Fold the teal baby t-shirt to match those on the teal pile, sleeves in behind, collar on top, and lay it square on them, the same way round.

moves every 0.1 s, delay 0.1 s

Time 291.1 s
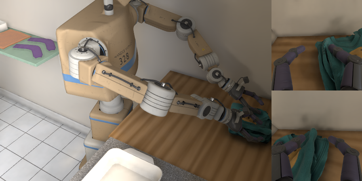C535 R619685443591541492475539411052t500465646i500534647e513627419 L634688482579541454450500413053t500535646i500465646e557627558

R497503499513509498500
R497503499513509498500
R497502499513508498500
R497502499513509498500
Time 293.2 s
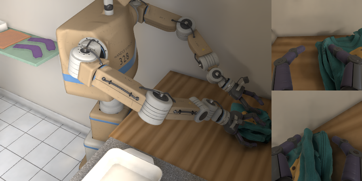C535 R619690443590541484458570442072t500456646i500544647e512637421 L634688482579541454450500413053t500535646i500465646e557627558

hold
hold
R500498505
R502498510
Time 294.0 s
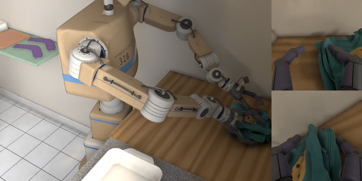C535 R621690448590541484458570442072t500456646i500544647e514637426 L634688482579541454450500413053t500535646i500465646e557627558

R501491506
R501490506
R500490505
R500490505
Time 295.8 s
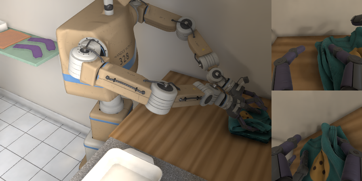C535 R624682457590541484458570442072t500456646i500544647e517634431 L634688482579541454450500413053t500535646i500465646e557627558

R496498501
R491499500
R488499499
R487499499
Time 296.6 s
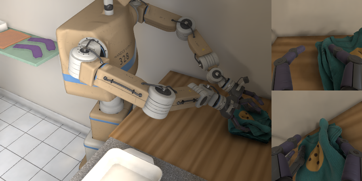C535 R616682456590541484458570442072t500456646i500544647e515634425 L634688482579541454450500413053t500535646i500465646e557627558

R489500495
R489500495
R489499495
R489499496
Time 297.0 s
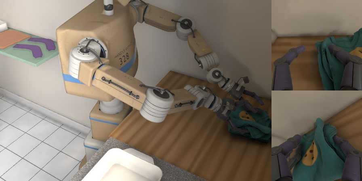C535 R611683454590541484458570442072t500456646i500544647e512634420 L634688482579541454450500413053t500535646i500465646e557627558

R490497494499499500500
R490495491497498501500
R490494489495498501500
R491494489495498501500
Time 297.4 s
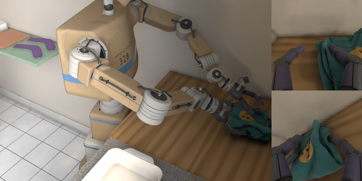C535 R608682450590541485459567438072t500456646i500544647e510632415 L634688482579541454450500413053t500535646i500465646e557627558

R493494492496498500500
hold
R498498500499500500500
R499498501
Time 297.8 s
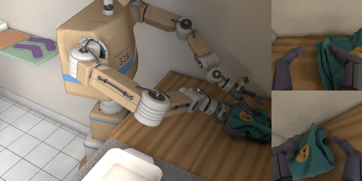C535 R606680448590541484460565435072t500456646i500544647e509630413 L634688482579541454450500413053t500535646i500465646e557627558

hold
hold
R493493504495496504500
R487488507490492507500
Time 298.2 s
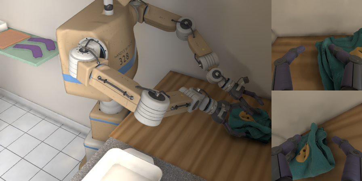C535 R605680449589542485460562433072t500456646i500544647e509629412 L634688482579541454450500413053t500535646i500465646e557627558

R485485508489491508500
R485486508489491508500
R485486508488491508500
R485485508488491509500
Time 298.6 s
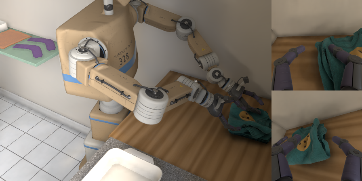C535 R599674452586550490464545418072t500456646i500544647e508625410 L634688482579541454450500413053t500535646i500465646e557627558

R486486508488491509500
R486486508489491508500
R485486508489492508500
R485485509488492509500
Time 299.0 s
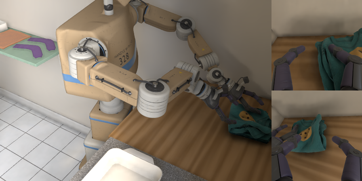C535 R593669455581558492472527408072t500456646i500544647e510618412 L634688482579541454450500413053t500535646i500465646e557627558

R485486509488491509500
R485486509488491509500
R485486508488491509500e506472513
R486486507489492508500e504468513
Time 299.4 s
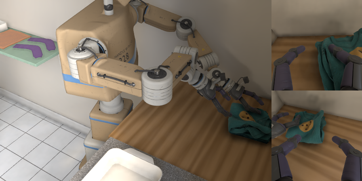C535 R587664458574567491483506402072t500456646i500544647e513608417 L634688482579541454450500413053t500535646i500465646e557627558

R491491504493496505500e502480509
hold
hold
R499499501
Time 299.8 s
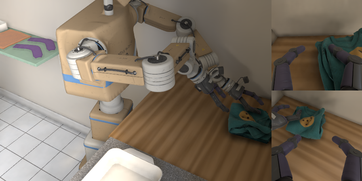C535 R585662459571569490486500401072t500456646i500544647e513603419 L634688482579541454450500413053t500535646i500465646e557627558

R500499501
R506502497500499496500
R513506493499498493500
R517509490498498491500
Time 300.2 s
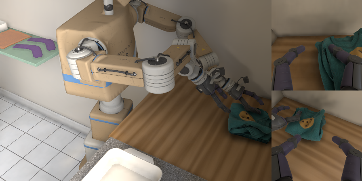C535 R588664457575566490488500401072t500456646i500544647e513606417 L634688482579541454450500413053t500535646i500465646e557627558

R518508490498498491500
R518508490498498491500
R517508490498497491500
R517508490499497490500
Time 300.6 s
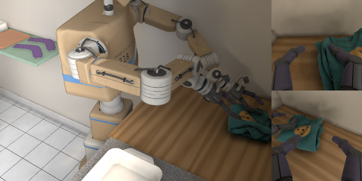C535 R597668453582556491490498400072t500456646i500544647e510612413 L634688482579541454450500413053t500535646i500465646e557627558

R517507491499498490500
R517507491498498491500
R518507490498498491500
R518508490498497490500
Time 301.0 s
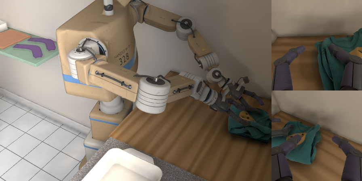C535 R605671448589545492493496400072t500456646i500544647e509617411 L634688482579541454450500413053t500535646i500465646e557627558

R517508490499497490500
R517507491499498490500
R518507491498498490500
R518507491498497491500
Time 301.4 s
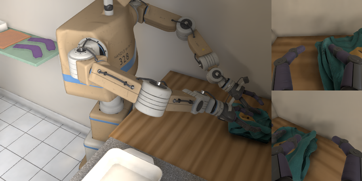C535 R613675443594532493495494400072t500456646i500544647e510622413 L634688482579541454450500413053t500535646i500465646e557627558

R516508491498497491500
R509508495
R502508500500499497500
R499507501500500498500
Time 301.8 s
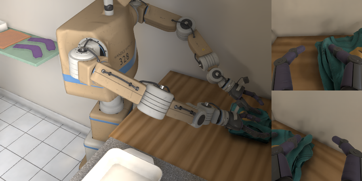C535 R618679441597524495497493400072t500456646i500544647e512627416 L634688482579541454450500413053t500535646i500465646e557627558

R498508502500500498500
R499508502
R499509501500500499500
R499508500
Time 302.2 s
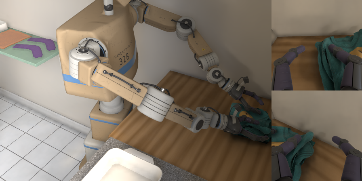C535 R618684441597522495497493400072t500456646i500544647e512631418 L634688482579541454450500413053t500535646i500465646e557627558

R498508501499500498500
R498508502
R499507501
R498509501500500499500
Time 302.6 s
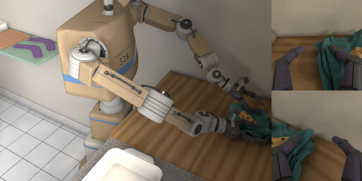C535 R618687441598521495497493400072t500456646i500544647e512635420 L634688482579541454450500413053t500535646i500465646e557627558

R498507501
R499504501500500499500
Rt500499500
hold
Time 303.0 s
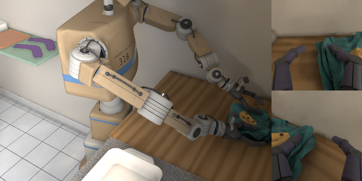C535 R618690441598519495497493400072t500456646i500544647e512638422 L634688482579541454450500413053t500535646i500465646e557627558

R498498501
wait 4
Rt500500501
R499496501
R499490501500500501500
R499485500
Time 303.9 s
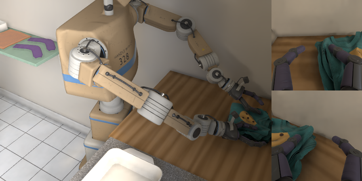C535 R618689441598520495497493400072t500455647i500544647e512636421 L634688482579541454450500413053t500535646i500465646e557627558

R499484501500500502500
R499483501t500500499
R499483500500500502500
R500483500500500502500
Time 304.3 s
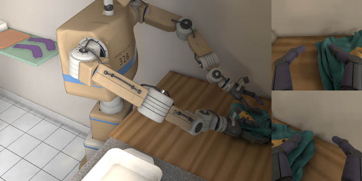C535 R618682441597522495497493400072t500455646i500544647e512630418 L634688482579541454450500413053t500535646i500465646e557627558

R499484501
R496484503500500503500
R488486508501501506500
R480487511502502509500
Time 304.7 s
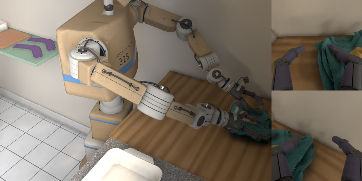C535 R616677442596527495496494400072t500455646i500544647e511624414 L634688482579541454450500413053t500535646i500465646e557627558

R476487514502502510500
R477487514502502510500
R478488513502503511500
R477488514502503511500
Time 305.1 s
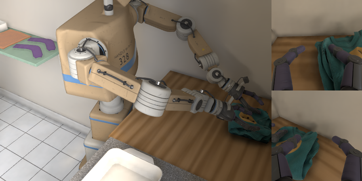C535 R608673446592539493495496400072t500455646i500544647e509618410 L634688482579541454450500413053t500535646i500465646e557627558

R477487513502503510500
R477488513502502510500
R477488514502502511500
R477488514502503511500
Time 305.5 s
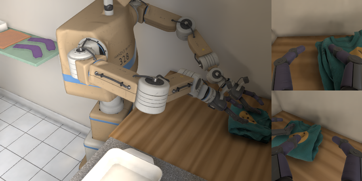C535 R598668452585552492492498400072t500455646i500544647e509614411 L634688482579541454450500413053t500535646i500465646e557627558

R477488514502503511500
R477488514502503511500
R477489514502503511500e509476518
R481490511501503510500e507475517
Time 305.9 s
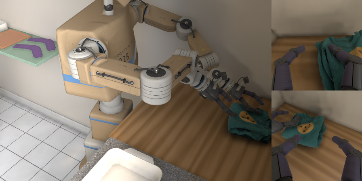C535 R589664457576564492489500401072t500455646i500544647e512607417 L634688482579541454450500413053t500535646i500465646e557627558

R488494506
R495498503
hold
hold
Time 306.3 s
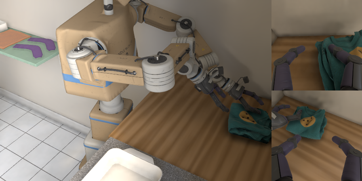C535 R585662459572569490487500401072t500455646i500544647e513603419 L634688482579541454450500413053t500535646i500465646e557627558

R506503499505502499500
R514507496510504497500
R517509493512504496500
R517509493512504496500
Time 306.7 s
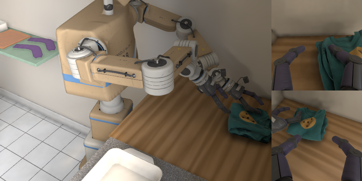C535 R589665458573568494483509402072t500455646i500544647e512608415 L634688482579541454450500413053t500535646i500465646e557627558

R516509494512504495500
R516509494511504495500
R517509494512504495500
R517508495512504496500
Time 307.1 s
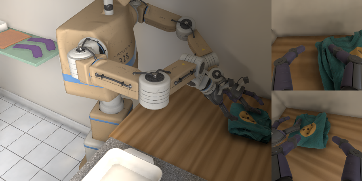C535 R597669455577564501478527406072t500455646i500544647e509616411 L634688482579541454450500413053t500535646i500465646e557627558

R517508494512504496500
R517509494512504495500
R516509494512504495500
R516509495512504495500
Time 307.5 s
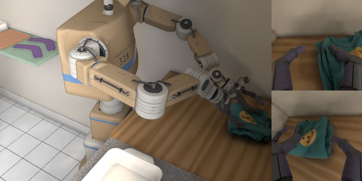C535 R605673452580559507475544414072t500455646i500544647e507623409 L634688482579541454450500413053t500535646i500465646e557627558

R516509495511504495500
R516509495511504496500
R517509495512504496500
R516508496511504496500
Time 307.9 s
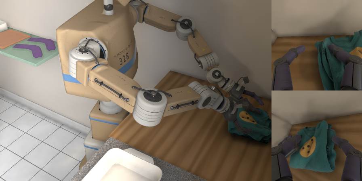C535 R613678449584553511472560425072t500455646i500544647e507629411 L634688482579541454450500413053t500535646i500465646e557627558

R510508500507503497500
R504507505
R501506507
R501506507
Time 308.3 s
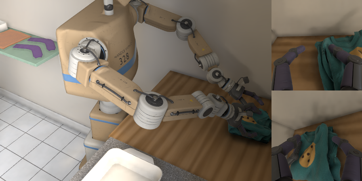C535 R617682450586549513472567431072t500455646i500544647e508633414 L634688482579541454450500413053t500535646i500465646e557627558

R501507507
R501507507
hold
R499500502
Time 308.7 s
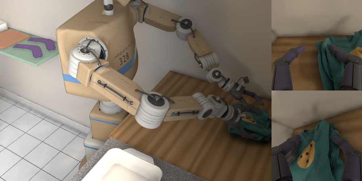C535 R618685452586549513472567431072t500455646i500544647e509635416 L634688482579541454450500413053t500535646i500465646e557627558

hold
hold
R500498504
R502498507
R503497508
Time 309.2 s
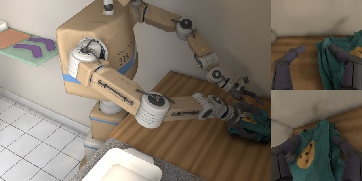C535 R619685453586549513472567431072t500455646i500544647e510635417 L634688482579541454450500413053t500535646i500465646e557627558

R502497508
R502497508
R503496508
R503496508
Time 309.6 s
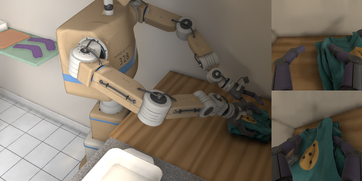C535 R620685456586549513472567431072t500455646i500544647e512635420 L634688482579541454450500413053t500535646i500465646e557627558

R503496508
R503497507
R502498507
R502498507
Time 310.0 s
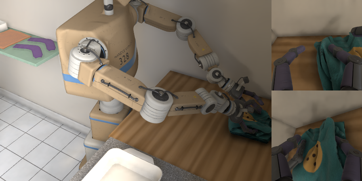C535 R622684459586549513472567431072t500455646i500544647e513635423 L634688482579541454450500413053t500535646i500465646e557627558

R502498507
R502498507
R502498507
hold
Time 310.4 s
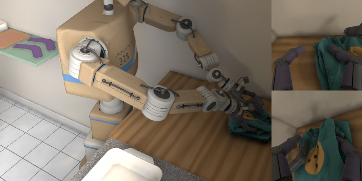C535 R624684462586549513472567431073t500455646i500544647e515635426 L634688482579541454450500413053t500535646i500465646e557627558

R499498502
R498498501
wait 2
R498496500
R498493499
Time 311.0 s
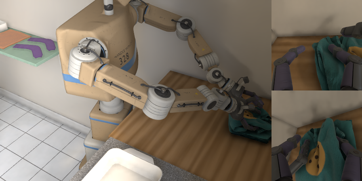C535 R624684462586549513472567431073t500455646i500544647e515635426 L634688482579541454450500413053t500535646i500465646e557627558

R498492499
R498493499
R498493499
R498492499
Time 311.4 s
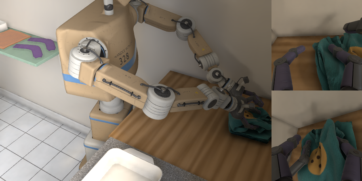C535 R624681461586549513472567431073t500455646i500544647e515633424 L634688482579541454450500413053t500535646i500465646e557627558

R497494497
R496496495
R495496494
R495496494
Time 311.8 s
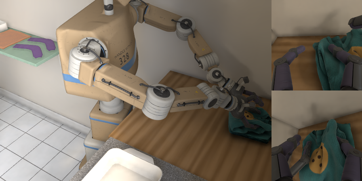C535 R623680459586549512472567431072t500455646i500544647e514632422 L634688482579541454450500413053t500535646i500465646e557627558

R496496494
R496496494
R495497494
R495497494
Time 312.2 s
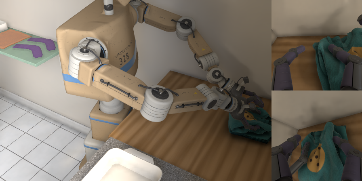C535 R622679457586549513472567431072t500455646i500544647e512632419 L634688482579541454450500413053t500535646i500465646e557627558

R496497494
R496496495
hold
R498498499
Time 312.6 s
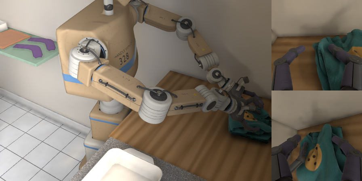C535 R620678454586549513472567431072t500455646i500544647e511631417 L634688482579541454450500413053t500535646i500465646e557627558

hold
hold
R499499499494499498500
R500499498489498496500
R501499498487498495500
